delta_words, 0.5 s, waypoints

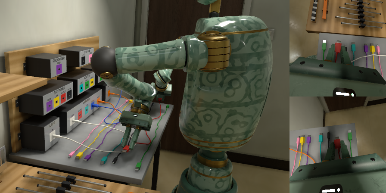R 118 468 1528, 4 74 67, 100 1 -8, 19. L -29 462 914, -24 74 -62, -93 1 37, 19. Base. Camera 531, 2 29 96, 100 -7 0

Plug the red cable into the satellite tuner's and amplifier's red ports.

R left 103 up 21 near 163 ccw 34 close 19 L left 78 up 53 away 56 cw 33 close 19 B500500500
